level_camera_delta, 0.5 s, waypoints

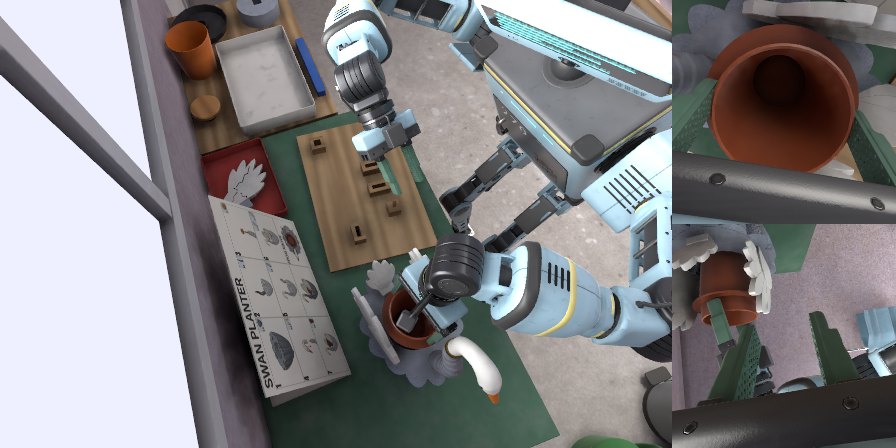R 101 666 388, 41 65 -64, 84 1 55, 40. L 110 757 158, -17 98 -12, -54 1 84, 100. Base. Camera 992, -5 91 41, 100 5 0

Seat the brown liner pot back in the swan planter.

R500500500500500500500 L502558498499500501490 B500500500
